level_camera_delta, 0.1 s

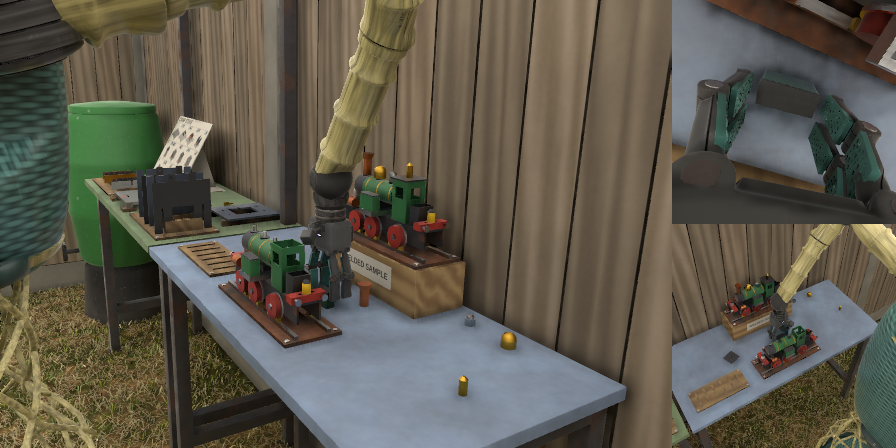R -6 447 1166, 0 100 0, -59 0 81, 66. Base. Camera 484, 0 26 97, 100 -2 0

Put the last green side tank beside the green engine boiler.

R501504500500500500500 B500500500
